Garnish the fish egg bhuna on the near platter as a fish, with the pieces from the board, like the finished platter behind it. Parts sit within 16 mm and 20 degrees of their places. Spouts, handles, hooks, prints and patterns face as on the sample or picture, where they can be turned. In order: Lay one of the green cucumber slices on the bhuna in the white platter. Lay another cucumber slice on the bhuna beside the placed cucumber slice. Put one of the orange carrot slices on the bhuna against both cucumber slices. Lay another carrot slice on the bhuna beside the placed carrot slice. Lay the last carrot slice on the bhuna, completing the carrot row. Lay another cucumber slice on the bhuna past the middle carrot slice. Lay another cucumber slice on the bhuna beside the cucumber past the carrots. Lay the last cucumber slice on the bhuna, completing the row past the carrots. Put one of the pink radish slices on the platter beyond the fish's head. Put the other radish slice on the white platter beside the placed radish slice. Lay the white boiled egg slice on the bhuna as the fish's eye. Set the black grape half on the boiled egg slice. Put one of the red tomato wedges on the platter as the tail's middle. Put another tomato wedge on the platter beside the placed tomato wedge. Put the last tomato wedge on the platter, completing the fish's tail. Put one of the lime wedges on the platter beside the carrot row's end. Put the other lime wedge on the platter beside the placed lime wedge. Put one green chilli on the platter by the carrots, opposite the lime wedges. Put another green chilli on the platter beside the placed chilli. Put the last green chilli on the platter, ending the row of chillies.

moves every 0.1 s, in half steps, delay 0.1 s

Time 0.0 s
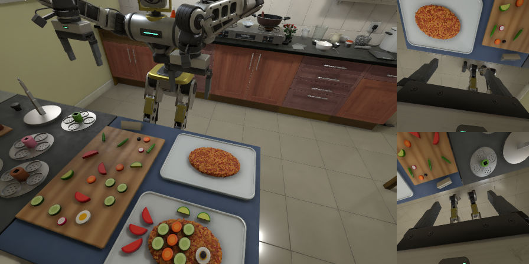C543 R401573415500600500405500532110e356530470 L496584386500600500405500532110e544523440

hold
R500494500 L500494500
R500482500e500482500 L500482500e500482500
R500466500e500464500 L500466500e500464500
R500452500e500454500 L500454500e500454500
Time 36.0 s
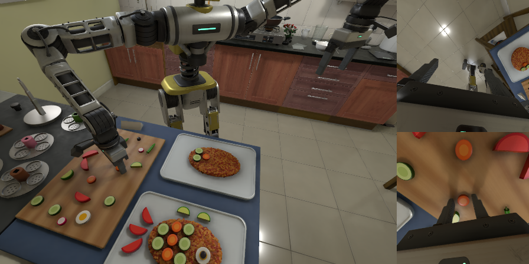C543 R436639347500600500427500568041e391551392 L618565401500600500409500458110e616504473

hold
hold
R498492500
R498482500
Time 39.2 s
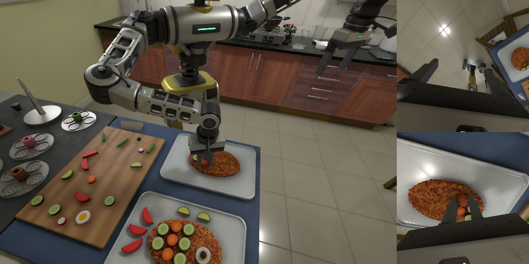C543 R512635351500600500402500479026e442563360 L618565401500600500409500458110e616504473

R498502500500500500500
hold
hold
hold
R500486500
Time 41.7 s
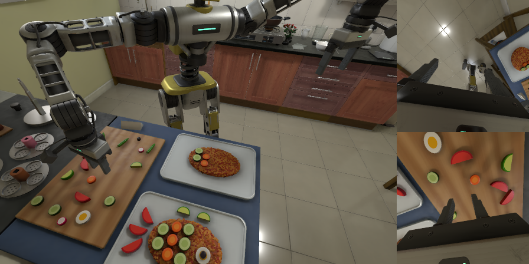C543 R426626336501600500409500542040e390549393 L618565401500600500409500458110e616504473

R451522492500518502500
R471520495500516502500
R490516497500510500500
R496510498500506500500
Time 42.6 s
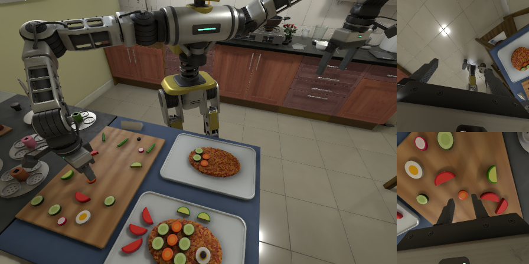C543 R417632334500600500416500555040e389549394 L618565401500600500409500458110e616504473

R500540500
R500524500
hold
R500504500
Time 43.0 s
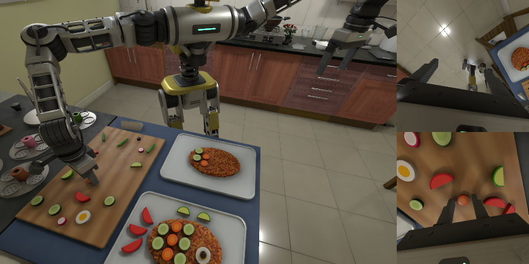C543 R417639334500600500416500555040e390551392 L618565401500600500409500458110e616504473

R500500500500500500483
R500500500
hold
hold
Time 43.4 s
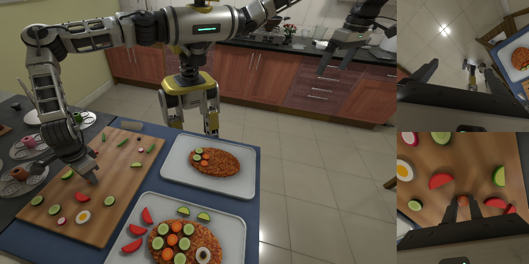C543 R417639334500600500416500555026e390551392 L618565401500600500409500458110e616504473

R500498500
R500488500
R500474500
R500462500
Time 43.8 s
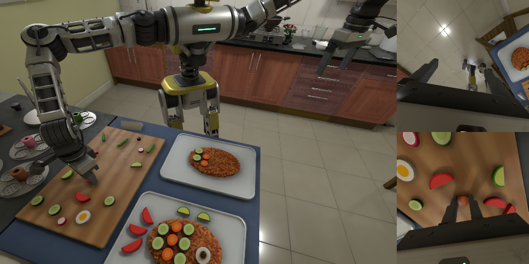C543 R417638334500600500416500555026e390550392 L618565401500600500409500458110e616504473

R500458500
R500472500
hold
hold
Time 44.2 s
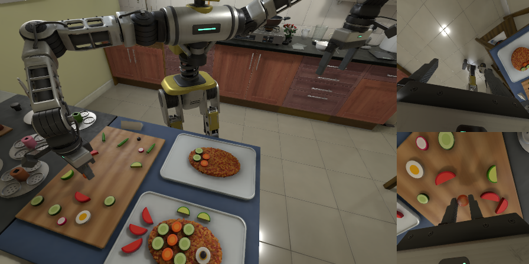C543 R417631334500600500416500555026e389549395 L618565401500600500409500458110e616504473

R500500500
R502498502
R519490508498502500500
R540480513498506500500
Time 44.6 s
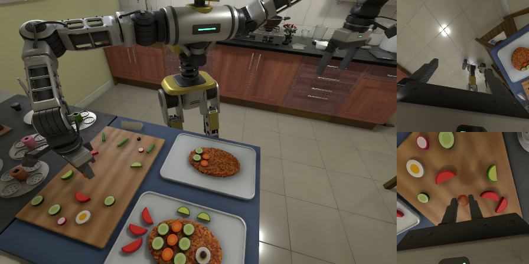C543 R417630334500600500417500555026e389549395 L618565401500600500409500458110e616504473

R563474521500506500500
R580476525502506500500
R594484531502506500500
R603494534500508500500
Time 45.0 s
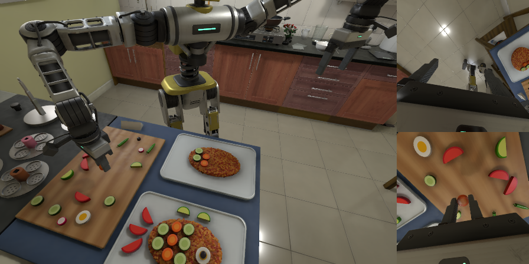C543 R432625339500600500419500559026e389549394 L618565401500600500409500458110e616504473

R607500537500508500500e527508458
R607500537500506500500e533508454
R607500535500506498500e542510449
R605502536500508500500
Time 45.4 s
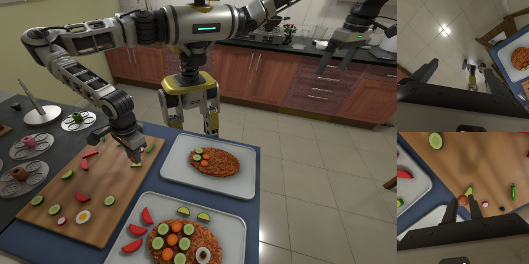C543 R455625347499600500422500563026e395551385 L618566401500600500409500458110e616504473

R605500536500508500500
R607500537502508498500
R607500537502506498500
R607500535500506500500
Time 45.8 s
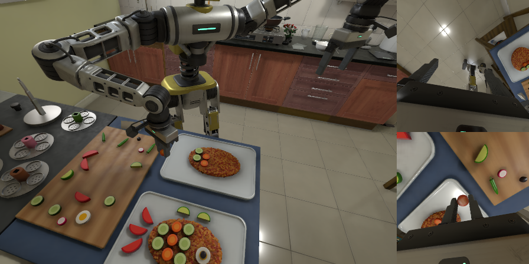C543 R478625355500600500426500567026e408555373 L618565401500600500409500458110e616504473

R607500535500508500500
R605502536500508500500e596514458
R597508535500506500500
R588514530500506498500
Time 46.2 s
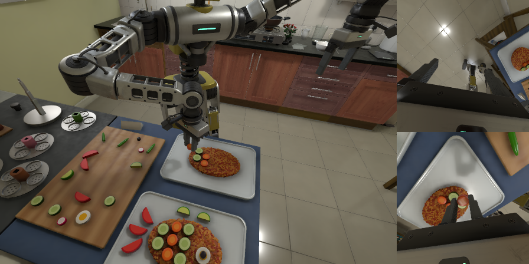C543 R501625363499600500429500571026e428559363 L618565401500600500409500458110e616504473

R569524524500508498500
R550532516
R527534509500504500500
R510532503
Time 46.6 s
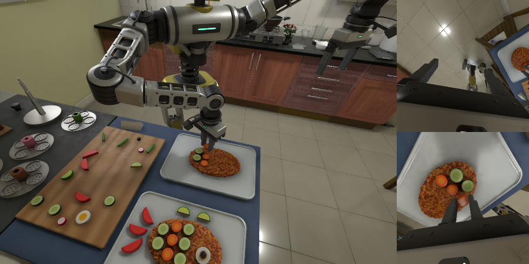C543 R515631367500600500433500574026e444564360 L618565401500600500409500458110e616504473

R502526500
R500518500500500498510
R500508500500500500506
hold
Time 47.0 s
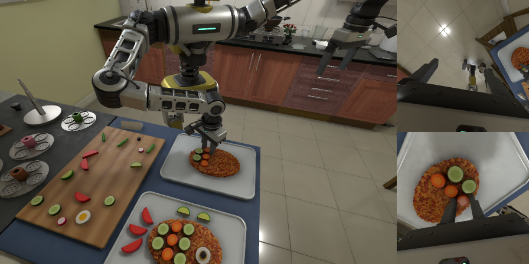C543 R516636368500600500433500575036e445567360 L618565401500600500409500458110e616504473

hold
hold
hold
R500484500
R496470498
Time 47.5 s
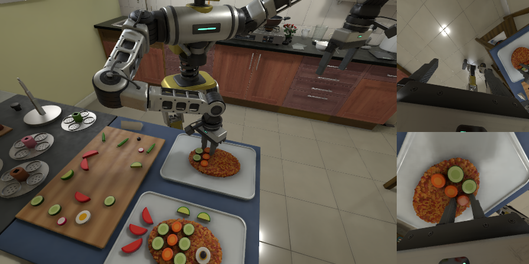C543 R516636367499600500433500575032e446567360 L618565401500600500409500458110e616504473

R482460488
R463458476500500500512
R443466463
R426478451
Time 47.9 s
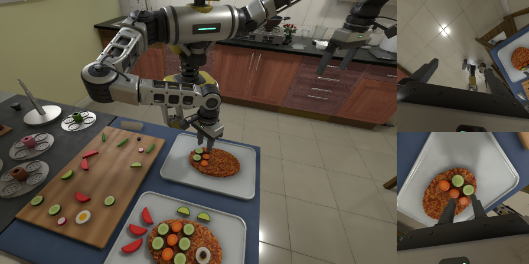C543 R510627364500600500433500575045e441562360 L618566401500600500409500458110e616504473

R415488444
R410496440
R408500439
R408502439
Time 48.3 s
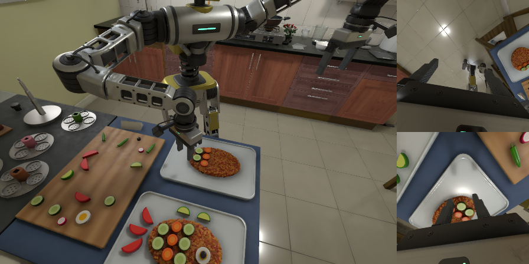C543 R492625351500600500433500575044e424558364 L618565401500600500409500458110e616504473

R408502439
R406500437
R408500437e457482527
R408500439
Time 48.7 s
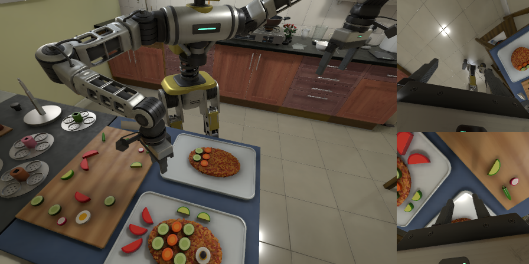C543 R471625338500600500433500575044e411556371 L618566401500600500409500458110e616504473

R408500439
R408504441
R414508442
R423512447
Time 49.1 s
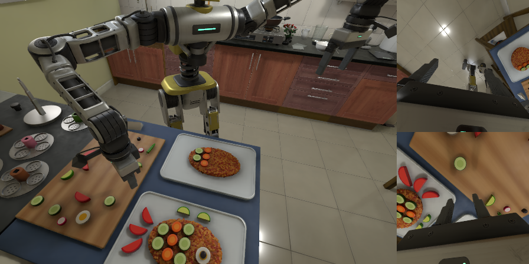C543 R451626325500600500433500575044e404553376 L618565401500600500409500458110e616504473

R439520459
R454524471
R474522483
R491516491
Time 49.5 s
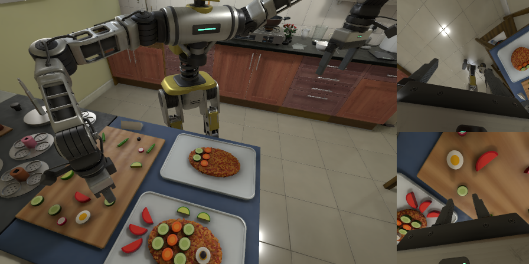C543 R439630317500600500433500575044e404555376 L618565401500600500409500458110e616504473

R498510498
hold
hold
hold
R500522500
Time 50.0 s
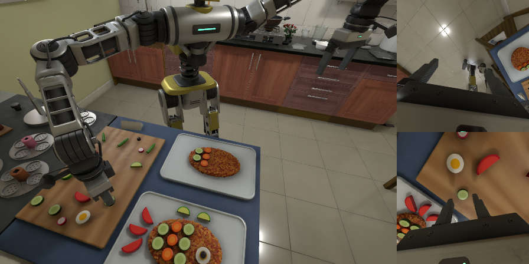C543 R438632316500600500433500575044e405555376 L618565401500600500409500458110e616504473

R500542498
R500540500
R502524500
R500510500
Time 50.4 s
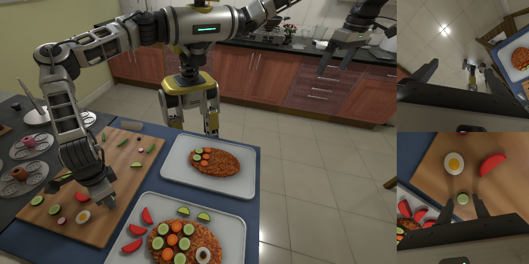C543 R438638316500600500433500575044e406558375 L618566401500600500409500458110e616504473

hold
R500500500
R500500500500500498483
hold
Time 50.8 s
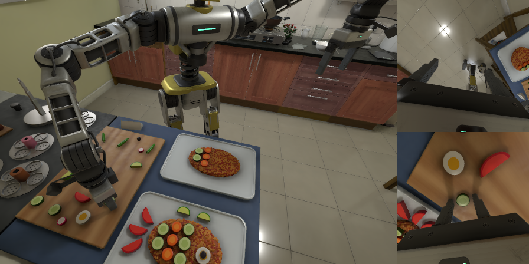C543 R439639316500600500433500575044e406558375 L618565401500600500409500458110e616504473

hold
hold
R500498500
R500488500
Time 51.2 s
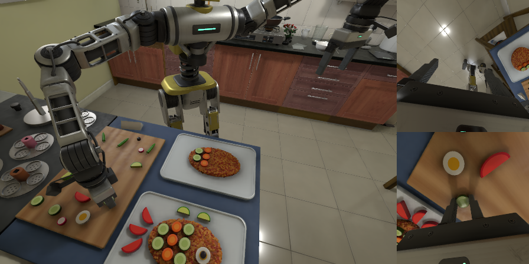C543 R438639316500600500433500575028e406558375 L618565401500600500409500458110e616504473

R500474500
R500462500
R500458500
R502472500
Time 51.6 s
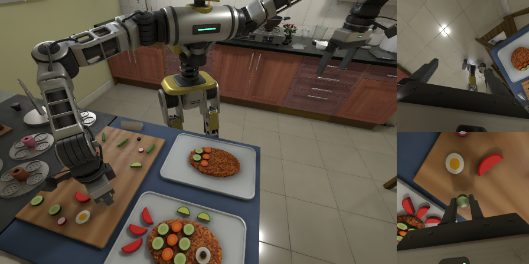C543 R438633316501600500433500575028e405556376 L618565401500600500409500458110e616504473

R500490500
hold
R500500500
R504498502
R517492508500508500500
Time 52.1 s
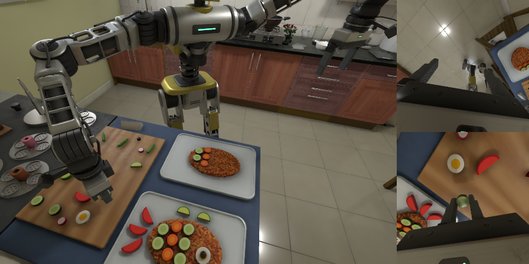C543 R438631316500600500433500575028e404555376 L618565401500600500409500458110e616504473

R534482516500516500500
R551476526500520502500e503488496
R567476534500522500500e505486493
R579484539500522500500
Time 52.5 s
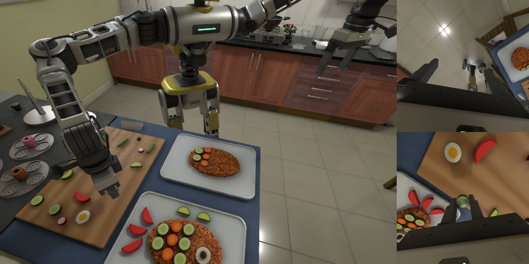C543 R445627319500600500441500581028e404554376 L618565401500600500409500458110e616504473

R586492544500520500500
R590496544500520500500
R592500545502520500500
R592502545502522500500
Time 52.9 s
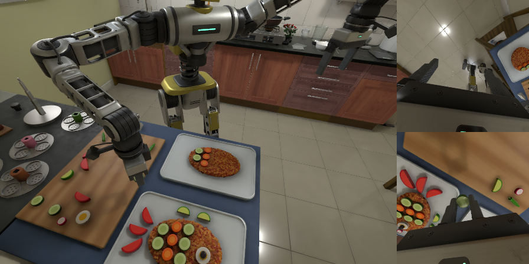C543 R463625328500600499454500589028e409554372 L618565401500600500409500458110e615505473

R590500546500522500500
R590500546500520498500
R590500546500520498500
R590500546500522500500
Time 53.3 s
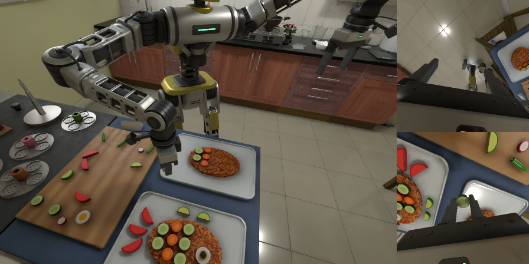C543 R483625338500600500469500595028e418556366 L618565401500600500409500458110e615505473

R590500546500522500500
R590502546500520500500
R590504544500520500500e576510481
R583508540500522498500e573506485
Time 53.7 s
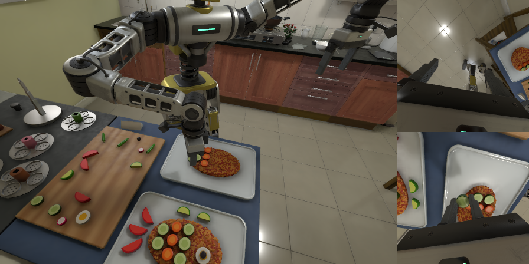C543 R503625348500600500484500599028e433560361 L618565401500600500409500458110e615505473

R573516536500522498500e568512492
R556526530500520500500
R541534521500518500500
R521534510500512500500
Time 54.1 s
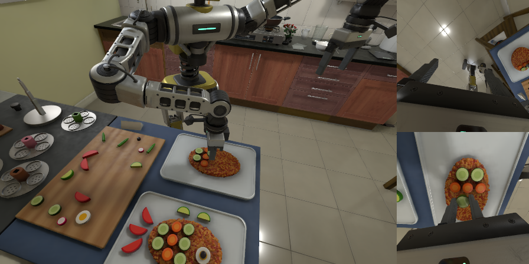C543 R519628356500600500500500600028e448562359 L618565401500600500409500458110e616504473

R506530503
R500524500
R500516500500500500508
hold
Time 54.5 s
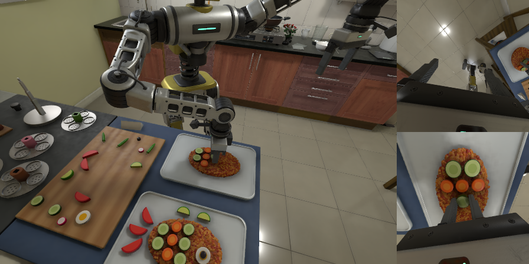C543 R522635358500600500505500600028e451566360 L618566401500600500409500458110e616504473

hold
hold
hold
hold
R498486500
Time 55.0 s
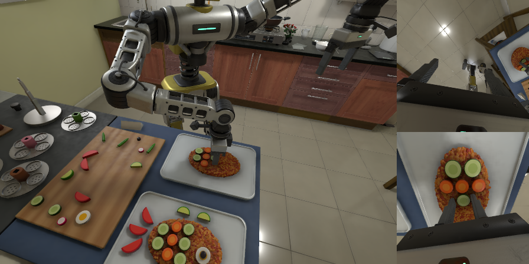C543 R522636358500600500505500600036e451566360 L618565401500600500409500458110e616504473

R496470498
R481458490
R460458483500500500509
R436466473
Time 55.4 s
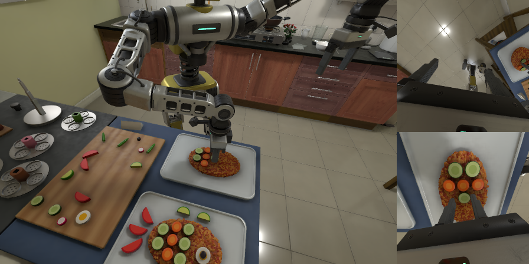C543 R520630357500600500505501600036e449564359 L618566401500600500409500458110e616504473

R418478468
R405488461
R398496458
R396500458
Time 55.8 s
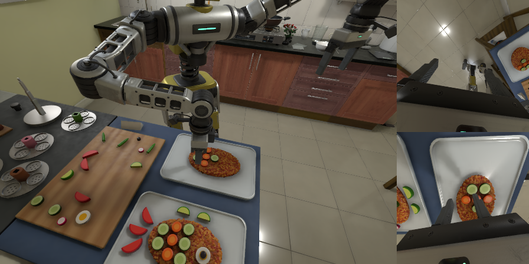C543 R503625350500600499505501600045e433559361 L618565401500600500409500458110e616504473

R398502458
R398502458
R396500458
R396500458
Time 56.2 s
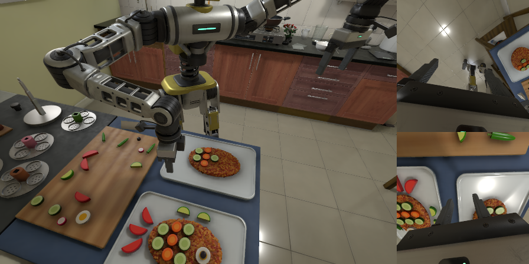C543 R481625341500600500505500600045e415557368 L618565401500600500409500458110e616504473

R398500456500500500500
R398500458
R396500458
R396500458
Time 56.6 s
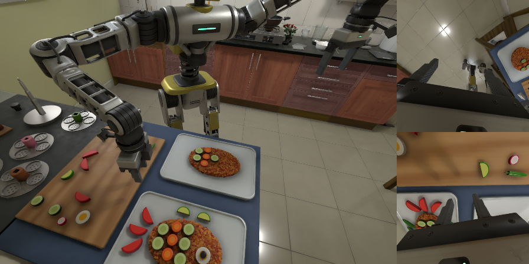C543 R458625331500600500505500600045e404554376 L618565401500600500409500458110e616504473

R396500458
R398500458
R396500456
R398502456
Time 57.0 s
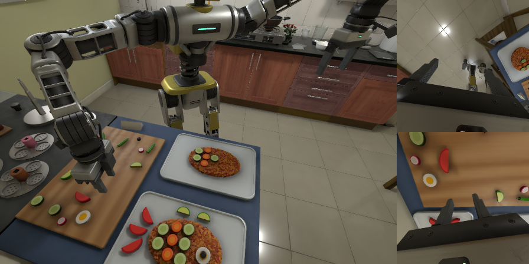C543 R436625322500600500505500600045e399553382 L618565401500600500409500458110e616504473

R398504458
R405508461e507498493
R413514464
R432518470
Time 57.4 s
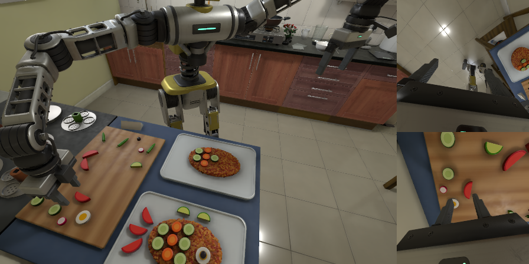C543 R414626313500600500505500600045e399553381 L618565401500600500409500458110e616504473

R449522480
R470522487
R487518495
R498510498
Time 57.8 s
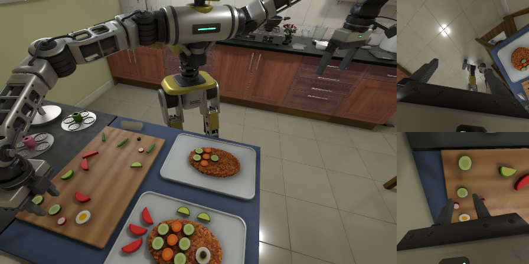C543 R402630308500600500505500600045e403555378 L618565401500600500409500458110e616504473

hold
hold
hold
R498522500
R498544500
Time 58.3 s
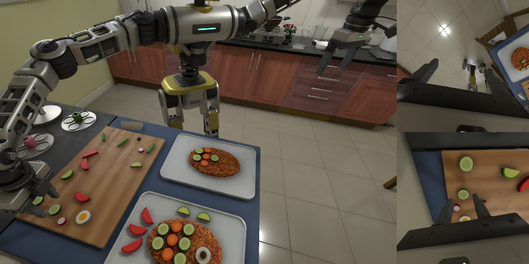C543 R402632308500600500505500600045e403556377 L618565401500600500409500458110e616504473

R502540500
R502524500
hold
hold
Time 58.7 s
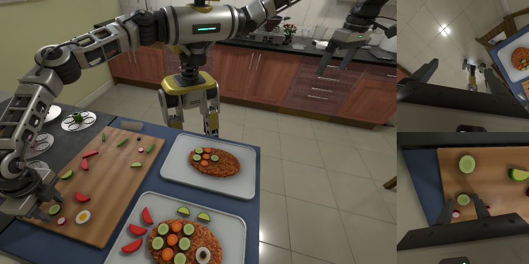C543 R402639308500600500505500600045e406559376 L618565401500600500409500458110e616504473

hold
R500500500500500500483
hold
hold
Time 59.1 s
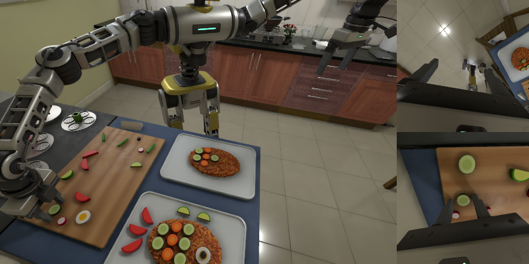C543 R402639308500600500505500600031e406559376 L618565401500600500409500458110e616504473

hold
R500494500
R500482500
R500468500
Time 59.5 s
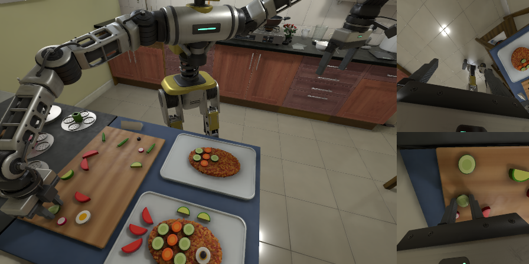C543 R402639308500600500505500600029e406559376 L618565401500600500409500458110e616504473

R500456500
R500462500
R500482500
hold
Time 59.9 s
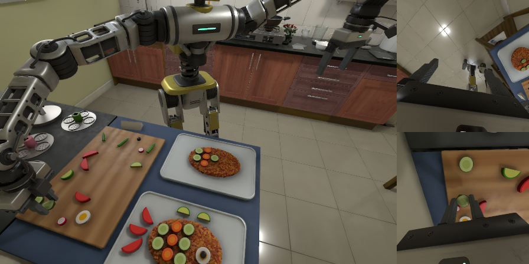C543 R402631308500600500505500600029e403556378 L618565401500600500409500458110e616504473

hold
hold
R519490508500510500500
R540480513500520500500
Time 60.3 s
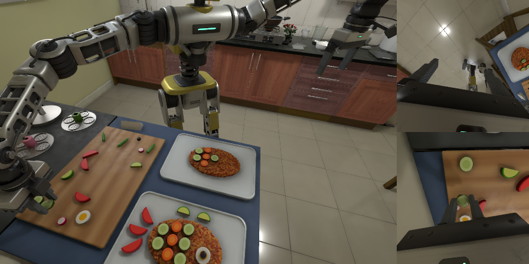C543 R402631308500600500506500600029e403556377 L618565401500600500409500458110e616504473

R559474521500522500500
R576474525500522500500
R590484529500524500500
R599494534500524498500
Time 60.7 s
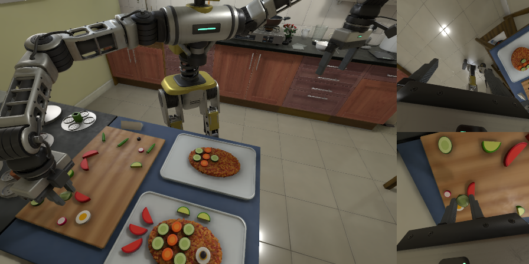C543 R416625313500600500523500597029e399553381 L618565401500600500409500458110e616504473

R605498536500524498500
R605500536502524500500
R605500536502522500500e520502479
R603500534500522500500e523500477
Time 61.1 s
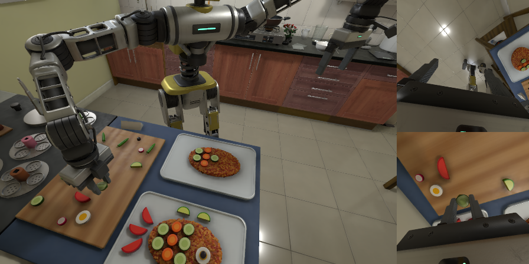C543 R439625321500600500539500592029e400553380 L618565401500600500409500458110e616504473

R603500534500524498500e527502475
R603502536502524498500
R603500536502524500500
R603498536500524500500
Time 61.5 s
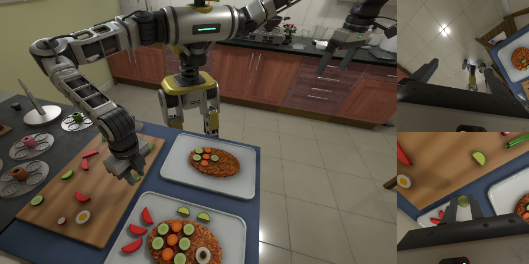C543 R461625329500600500554500584029e406554375 L618566401500600500409500458110e616504473

R603500536500524500500
R603502536500524500500
R603500534500524500500
R603500534500524498500
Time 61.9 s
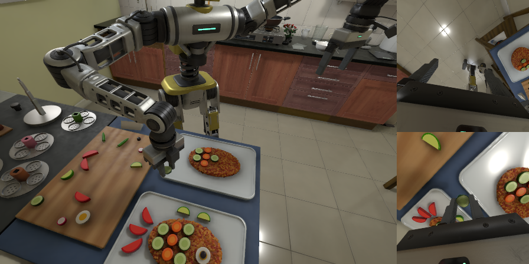C543 R484625336500600500568500573029e418557367 L618565401500600500409500458110e616504473

R603500534500522498500e577508471
R603502534500522500500e583506474
R595506533500524500500
R584516530500524500500
